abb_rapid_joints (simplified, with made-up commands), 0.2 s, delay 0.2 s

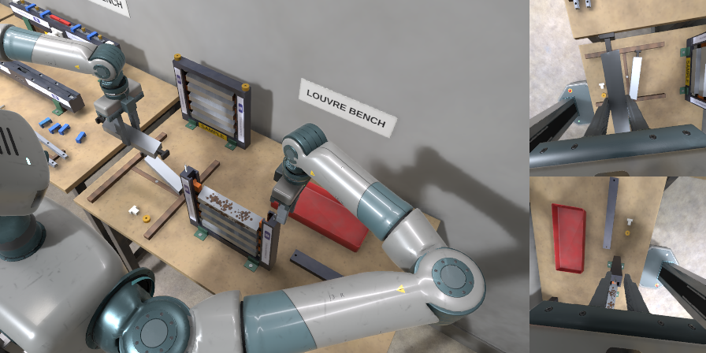R joints 99 52 -90 126 -81 88 -17, 485 -224 1092, 0 8 -100, -100 -1 0, 30. L joints 108 59 -108 125 -84 83 -26, 487 305 1054, 0 0 -100, 100 0 0, 35. Torso joints 774. Base. Camera 0 -437 1902, 54 31 -79, 53 -84 3
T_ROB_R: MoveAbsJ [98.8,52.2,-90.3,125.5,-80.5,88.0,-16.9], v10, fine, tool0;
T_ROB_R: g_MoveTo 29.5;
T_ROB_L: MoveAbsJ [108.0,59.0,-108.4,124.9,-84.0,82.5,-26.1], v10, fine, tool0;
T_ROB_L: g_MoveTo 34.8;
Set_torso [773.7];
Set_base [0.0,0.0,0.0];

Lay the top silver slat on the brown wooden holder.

T_ROB_R: MoveAbsJ [98.9,39.6,-91.5,123.8,-82.0,89.5,-5.8], v300, fine, tool0;
T_ROB_L: MoveAbsJ [96.2,59.2,-114.6,123.3,-98.3,72.2,-25.3], v300, fine, tool0;
T_ROB_L: g_MoveTo 25.0;
Set_torso [774.6];
Set_base [0.1,-0.1,0.0];
